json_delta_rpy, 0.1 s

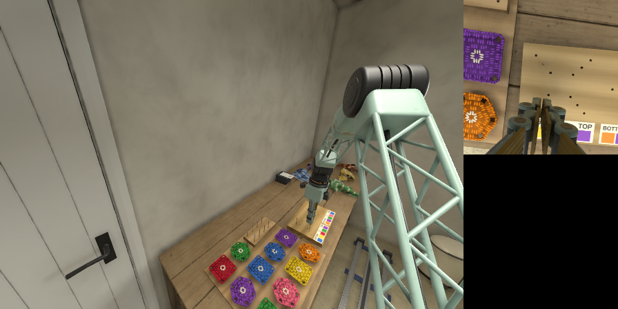R 789 -248 111, 0 0 -100, 70 -72 0, 2. Base. Camera 73 210 776, 94 0 -34, 0 -100 0

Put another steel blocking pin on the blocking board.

{"arm": {"position": {"x": -0.1, "y": 0.0, "z": -4.9}, "grip": 0.00}}
